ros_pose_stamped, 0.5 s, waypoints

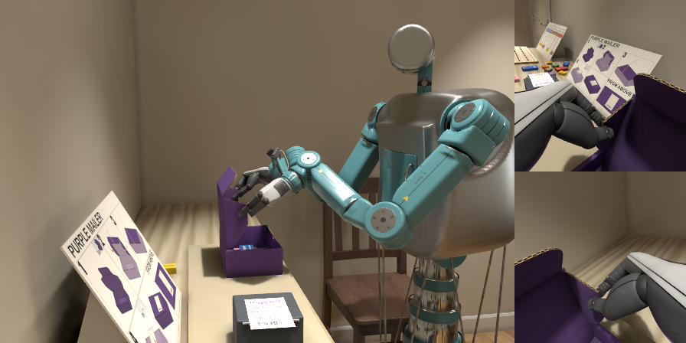R 577 -178 182, 72 28 -63, 37 -93 0, 0, tips 17 39 124, 17 52 126, 7 45 63. L 578 43 181, 73 -27 -63, -35 -94 0, 0, tips 17 -38 124, 17 -51 125, 6 -45 63. Base. Camera 716 1152 456, -15 -98 -15, -99 16 0
right_pose: {position: {x: 0.5772, y: -0.1779, z: 0.1816}, orientation: {x: -0.887, y: -0.169, z: -0.423, w: 0.079}}
right_gripper: {position: 0.0000}
right_thumb: {thumb_x: 0.0166, thumb_y: 0.0394, thumb_z: 0.1236}
right_index: {index_x: 0.0169, index_y: 0.0520, index_z: 0.1258}
right_middle: {middle_x: 0.0066, middle_y: 0.0450, middle_z: 0.0629}
left_pose: {position: {x: 0.5781, y: 0.0430, z: 0.1808}, orientation: {x: 0.889, y: -0.162, z: 0.422, w: 0.076}}
left_gripper: {position: 0.0000}
left_thumb: {thumb_x: 0.0167, thumb_y: -0.0377, thumb_z: 0.1243}
left_index: {index_x: 0.0167, index_y: -0.0506, index_z: 0.1254}
left_middle: {middle_x: 0.0063, middle_y: -0.0446, middle_z: 0.0627}
base: {forward: 0.0000, left: 0.0000, turn_left: 0.000}

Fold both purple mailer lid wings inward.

right_pose: {position: {x: 0.5532, y: -0.1690, z: 0.1616}, orientation: {x: -0.873, y: -0.156, z: -0.454, w: 0.082}}
right_gripper: {position: 0.0003}
right_thumb: {thumb_x: 0.0184, thumb_y: 0.0577, thumb_z: 0.1163}
right_index: {index_x: 0.0203, index_y: 0.0314, index_z: 0.1157}
right_middle: {middle_x: 0.0066, middle_y: 0.0450, middle_z: 0.0628}
left_pose: {position: {x: 0.5519, y: 0.0370, z: 0.1658}, orientation: {x: 0.874, y: -0.153, z: 0.455, w: 0.080}}
left_gripper: {position: 0.0004}
left_thumb: {thumb_x: 0.0184, thumb_y: -0.0581, thumb_z: 0.1161}
left_index: {index_x: 0.0211, index_y: -0.0293, index_z: 0.1156}
left_middle: {middle_x: 0.0063, middle_y: -0.0446, middle_z: 0.0626}
base: {forward: -0.0001, left: 0.0000, turn_left: 0.000}
